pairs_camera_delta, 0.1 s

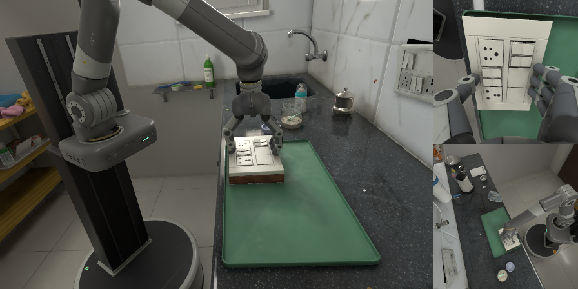R 113 4 779, 10 88 46, 99 -7 -9, 108, tips 0 -67 176, 30 64 178, 0 64 178, -30 64 178. Base. Camera 444, -9 -88 -46

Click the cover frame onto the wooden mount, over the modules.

position x=+0 y=+16 z=+8 rotation rx=+0.2 ry=-0.3 rz=+0.5 grip=+1 thumb thumb_x=+0 thumb_y=+1 thumb_z=+1 index index_x=+0 index_y=+1 index_z=+0 middle middle_x=+0 middle_y=+1 middle_z=+0 ring ring_x=+0 ring_y=+0 ring_z=+0
